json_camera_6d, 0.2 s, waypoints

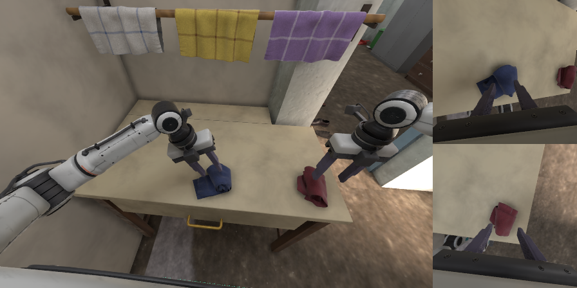R 356 102 513, 0 66 75, 99 8 -6, 71. L -19 89 564, 37 59 72, 92 -32 -21, 52. Base. Head 6 49. Camera 1340, 0 -66 -75
{"right": {"position": [0.356, 0.102, 0.513], "rotation": [0.104, -0.748, 0.655, 0.995, 0.081, -0.065], "gripper": 0.071}, "left": {"position": [-0.019, 0.089, 0.564], "rotation": [-0.105, -0.746, 0.658, 0.924, -0.317, -0.213], "gripper": 0.052}, "base": [0.000, 0.000, 0.000], "head": [0.099, 0.850]}

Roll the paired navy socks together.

{"right": {"position": [0.356, 0.102, 0.513], "rotation": [0.104, -0.749, 0.655, 0.995, 0.082, -0.064], "gripper": 0.071}, "left": {"position": [-0.011, 0.088, 0.561], "rotation": [-0.097, -0.745, 0.660, 0.971, -0.215, -0.100], "gripper": 0.055}, "base": [0.000, 0.000, 0.000], "head": [0.099, 0.849]}
